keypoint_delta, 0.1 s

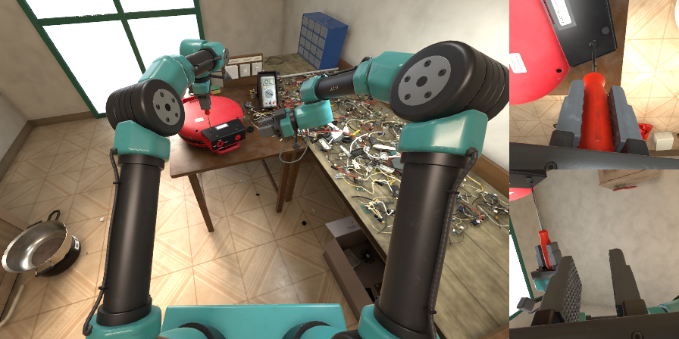R 29 459 594, -92 38 7, -8 0 -100, 29. L -195 456 749, 1 100 1, 8 0 -100, 21. Camera 739, 0 75 66, 100 0 0

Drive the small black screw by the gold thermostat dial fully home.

R500500500 L499500500507500525493500478
